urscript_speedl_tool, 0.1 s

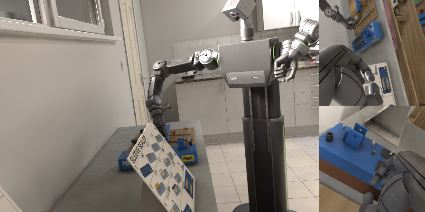R -18 439 1492, 25 97 -2, -9 0 -100, 6, tips 14 25 90, 15 51 92, 6 37 57, -9 34 51, -18 34 46. L 435 168 1079, -35 82 -46, 56 -21 -80, 0, tips 15 -31 90, 16 -48 92, 5 -37 63, -9 -34 56, -18 -33 50. Base. Camera 535, -2 18 98, 99 13 0

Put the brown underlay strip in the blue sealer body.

speedl(in_tool([-0.102, 0.166, -0.092, 0.07, 0.00, -0.04]), a=5) # right
rq_move(255) # right
set_thumb([0.000, 0.000, 0.000]) # right
set_index([0.000, 0.000, 0.000]) # right
set_middle([0.000, 0.000, 0.000]) # right
set_ring([0.002, 0.008, -0.010]) # right
set_little([0.000, 0.000, 0.000]) # right
speedl(in_tool([0.000, 0.000, 0.000, 0.00, 0.00, 0.00]), a=5) # left
rq_move(253) # left
set_thumb([0.000, 0.000, 0.000]) # left
set_index([0.000, 0.000, 0.000]) # left
set_middle([0.000, 0.000, 0.000]) # left
set_ring([0.000, 0.000, 0.000]) # left
set_little([0.000, 0.000, 0.000]) # left
set_base([0.000, 0.000, 0.00])
